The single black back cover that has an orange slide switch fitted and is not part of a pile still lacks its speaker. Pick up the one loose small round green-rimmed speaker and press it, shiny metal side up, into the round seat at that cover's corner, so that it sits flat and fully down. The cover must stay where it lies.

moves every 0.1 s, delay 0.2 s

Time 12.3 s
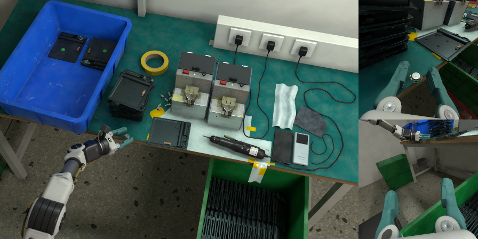C558 R549836335426507567567496574072e547767277 L470828441577527558556517419030e424773343

L498497499
hold
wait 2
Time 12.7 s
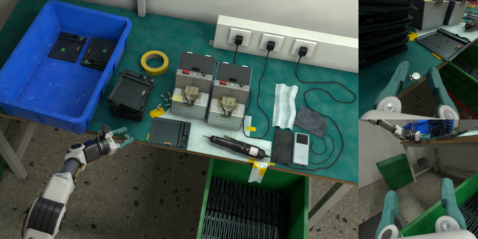C558 R549836335426507567567496574072e547767277 L470828441577527558556517419030e424773343

L500503499
L500505500500501501500
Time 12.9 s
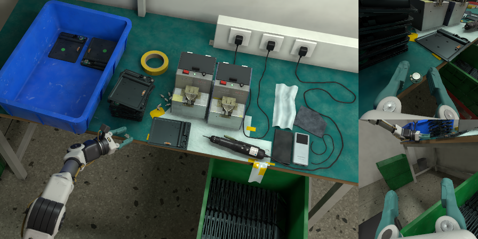C558 R549836335426507567567496574072e547767277 L470827441577527558556517419030e424773343

L500505500e495503504
L500503499e493501503
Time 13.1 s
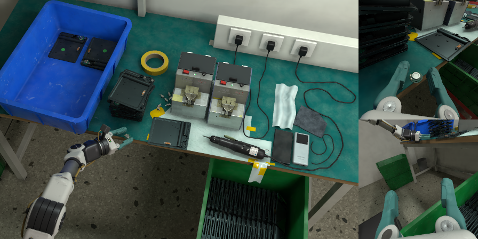C558 R549836334426507567567496574072e547767277 L470828441577527558556517419030e424773343

L499501499
hold
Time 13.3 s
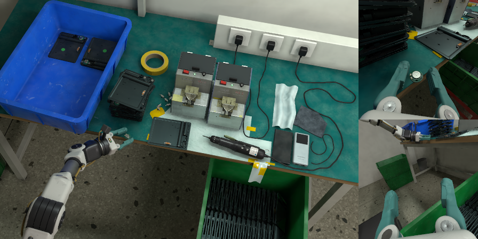C558 R549836335426507567567496574072e547767277 L470830441577527558555517418030e423774344

hold
L499499499500500500484
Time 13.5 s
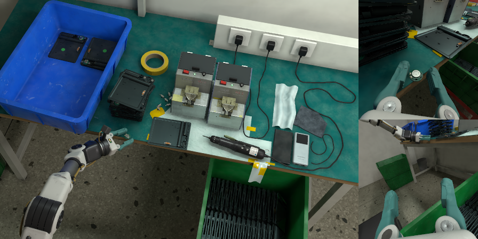C558 R549836335426507567567496574072e547767277 L470830441577527558555517418030e422774345

hold
hold
hold
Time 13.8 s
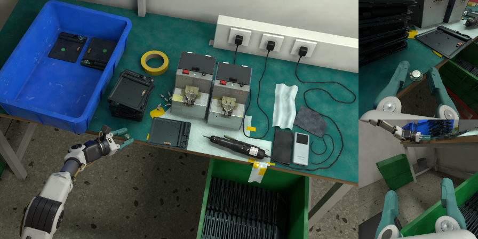C558 R549836335426507567567496574072e547767277 L470830441577528558555517418030e422774345

hold
L499498499
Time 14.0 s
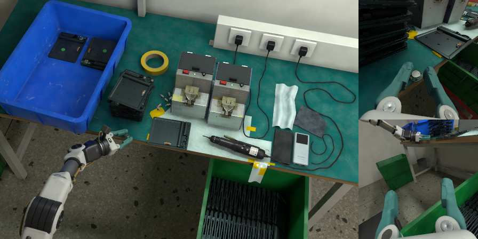C558 R549836334426507567567496574072e547767277 L470829441577527558555517418018e422774344

L499495500500500500495e495498500
L500491504e492499501
L500488508
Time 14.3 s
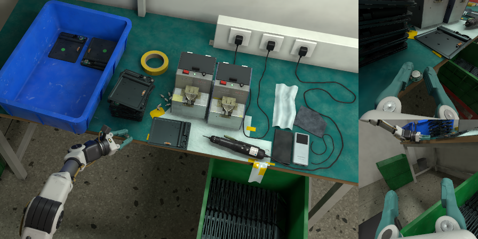C558 R549836335426507567567496574072e547767277 L470829441577528558555517418018e422774344

L500492506
hold
